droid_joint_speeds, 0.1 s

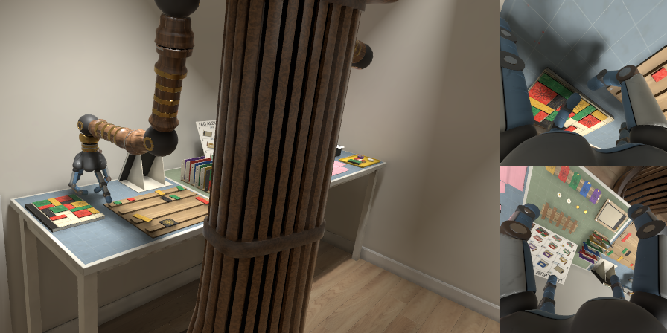R joints 78 77 -90 124 79 -97 -45, 534 -402 1246, 0 0 -100, 0 100 0, 195, tips 0 -110 179, 109 0 179, 0 109 179, -109 0 179. L joints -24 12 44 82 -8 -92 84, 591 349 837, -3 -1 -100, 24 -97 0, 25, tips 0 23 163, 142 0 161, 0 -22 163, -145 0 158. Torso joints 610. Base. Camera -937 681 1470, 77 -56 -29, -56 -82 11

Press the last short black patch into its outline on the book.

[-0.02, 0.00, 0.00, -0.02, 0.00, 0.00, 0.00, 0.00, 0.000, 0.000, 0.000, 0.000, 0.000, 0.000, 0.000, 0.000, 0.000, 0.000, 0.000, 0.000, -0.52, -0.39, -0.25, 0.40, 0.30, -0.13, 0.75, 0.85, 0.000, 0.000, 0.000, 0.015, 0.000, -0.012, 0.000, 0.000, 0.000, 0.000, 0.000, 0.000, 0.000, 0.000, 0.000, 0.00]
